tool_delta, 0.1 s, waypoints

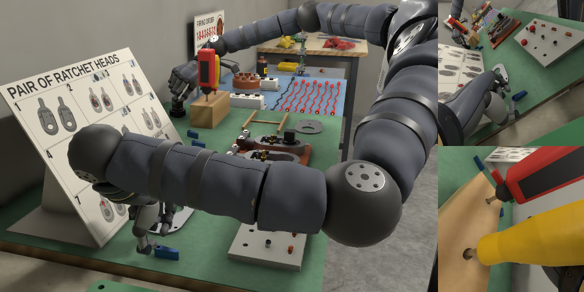R -131 368 1332, -46 89 3, -46 -21 -86, 12, tips 15 28 124, 16 65 125, 6 43 72, -10 40 64, -21 39 57. L -99 398 585, 0 100 -1, -34 0 -94, 13, tips 18 -27 106, 17 -67 108, 7 -43 74, -10 -40 66, -22 -39 59. Base. Camera 422, 0 37 93, 100 0 0

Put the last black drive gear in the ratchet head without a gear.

R496500493499499500488t502515496i502486496m500500495r500500495l501500497 L500500501500499500499t499500501i500500500m500500500r500500499l500500500 B500500501
